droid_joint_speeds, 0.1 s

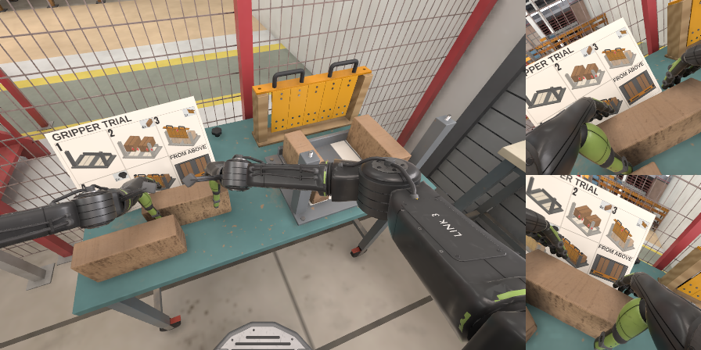R joints 70 2 -98 74 36 -46 79, 522 157 109, -2 26 -96, 94 33 7, 93, tips 15 -7 124, 21 101 125, 4 100 125, -13 101 121, -28 100 104. L joints 68 71 -102 114 19 -44 102, 476 310 114, 16 -22 -96, -94 -32 -8, 93, tips 15 7 124, 21 -100 126, 4 -101 126, -13 -101 122, -28 -100 104. Torso joints 457. Base. Head 0 50. Camera 101 3 681, 64 0 -77, 0 -100 0

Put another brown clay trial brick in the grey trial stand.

[-0.02, -0.01, 0.00, -0.05, 0.00, 0.04, -0.02, 0.03, 0.000, 0.000, 0.000, 0.000, 0.000, 0.000, 0.000, 0.000, 0.000, 0.000, 0.000, 0.000, 0.000, 0.000, 0.000, -0.03, -0.04, 0.01, -0.02, -0.04, -0.01, 0.03, 0.04, 0.000, 0.000, 0.000, 0.000, 0.000, 0.000, 0.000, 0.000, 0.000, 0.000, 0.000, 0.000, 0.000, 0.000, 0.000, 0.000, 0.000, 0.000, 0.00, 0.00, 0.00]
